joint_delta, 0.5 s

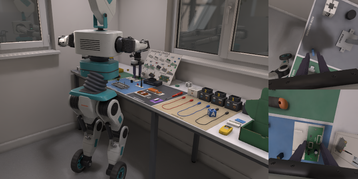R joints 84 1 -109 40 -79 73 -27, 594 -60 21, 0 0 -100, 91 -41 0, 55. L joints 75 62 -84 72 85 -81 106, 504 470 54, 0 0 -100, 100 9 0, 28. Torso joints 330. Base. Camera -1330 -955 614, 85 41 -32, 44 -90 2

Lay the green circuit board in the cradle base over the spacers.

R622603495779520523656495 L499499500499500501500500 T501
